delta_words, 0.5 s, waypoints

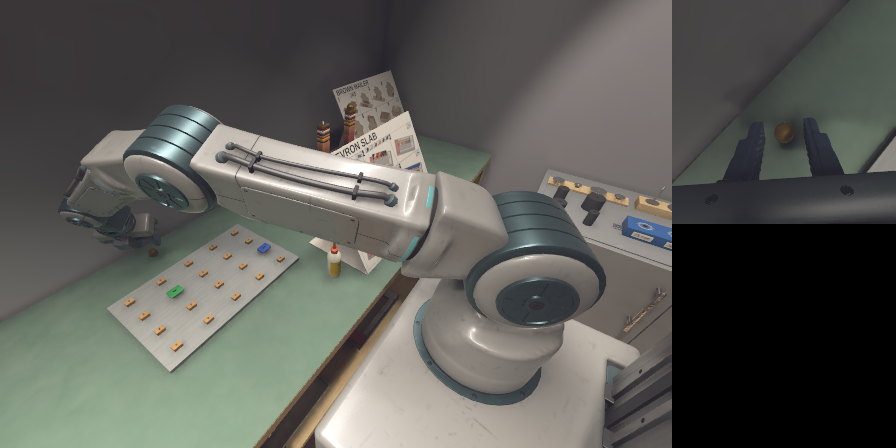R -469 515 567, -9 86 50, 98 0 18, 34. Base. Camera 562, 1 62 78, 100 -1 0

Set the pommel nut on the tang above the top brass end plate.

R left 1 down 30 near 1 ccw 1 B500500500
